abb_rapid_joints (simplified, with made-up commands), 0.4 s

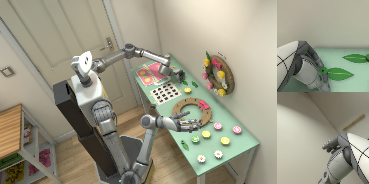R joints -6 57 17 142 -18 -77 130, 480 -542 425, 99 -10 -8, -7 -93 36, 104, tips 9 -10 133, 25 112 135, 7 113 135, -11 113 131. L joints 73 39 -83 74 -139 50 -71, 779 108 -1, 23 -34 -91, -87 -48 -4, 8, tips 17 -33 122, 18 -68 124, 7 -47 79, -11 -43 70. Torso joints 666. Base. Camera 155 -1113 1301, 13 71 -70, 90 -37 -21
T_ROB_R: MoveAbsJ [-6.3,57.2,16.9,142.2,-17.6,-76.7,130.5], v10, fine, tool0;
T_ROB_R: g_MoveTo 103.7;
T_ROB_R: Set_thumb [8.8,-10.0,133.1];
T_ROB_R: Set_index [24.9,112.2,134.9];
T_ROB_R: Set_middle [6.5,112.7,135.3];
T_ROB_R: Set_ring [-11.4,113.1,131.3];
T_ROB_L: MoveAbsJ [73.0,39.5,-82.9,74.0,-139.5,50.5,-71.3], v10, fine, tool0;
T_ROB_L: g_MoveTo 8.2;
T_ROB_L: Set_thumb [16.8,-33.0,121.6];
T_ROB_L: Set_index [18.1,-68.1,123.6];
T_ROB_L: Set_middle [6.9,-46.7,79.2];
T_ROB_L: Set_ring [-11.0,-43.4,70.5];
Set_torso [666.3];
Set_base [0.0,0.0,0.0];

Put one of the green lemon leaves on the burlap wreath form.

T_ROB_R: MoveAbsJ [-6.4,57.2,17.0,142.3,-17.5,-76.7,130.5], v10, fine, tool0;
T_ROB_L: MoveAbsJ [73.9,39.8,-82.5,75.7,-139.3,52.9,-70.1], v30, fine, tool0;
T_ROB_L: g_MoveTo 0.0;
T_ROB_L: Set_thumb [16.8,-39.9,120.0];
T_ROB_L: Set_index [19.2,-61.3,120.1];
T_ROB_L: Set_middle [6.9,-46.8,73.7];
T_ROB_L: Set_ring [-11.0,-43.4,66.2];
Set_base [0.1,0.2,0.0];
